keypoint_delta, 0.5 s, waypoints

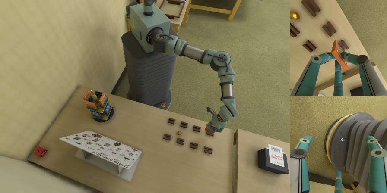R -34 1413 1325, 32 87 -38, -2 -39 -92, 142, tips 0 -82 147, 71 41 147, -71 41 147. L 434 959 362, 0 100 0, 44 0 90, 11, tips 0 15 147, 11 -8 145, -10 -7 145. Base. Camera 1820, -1 85 53, 100 1 0

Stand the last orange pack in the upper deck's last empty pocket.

R499500499501500501501500501m500500500 L380490527509499479498500522t500490496i495504497m505505497 B499500500
